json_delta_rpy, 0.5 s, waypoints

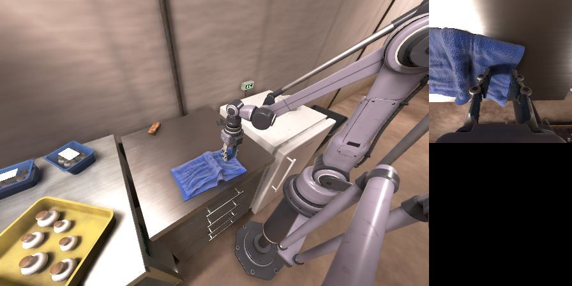R 321 69 36, 0 0 -100, -23 -97 0, 40. Camera 59 422 521, 52 -51 -69, -70 -72 0

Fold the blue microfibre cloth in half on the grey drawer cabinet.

{"arm": {"position": {"x": 0.8, "y": -0.6, "z": -12.8}, "rotation": {"roll": -0.1, "pitch": -0.1, "yaw": 0.0}}}
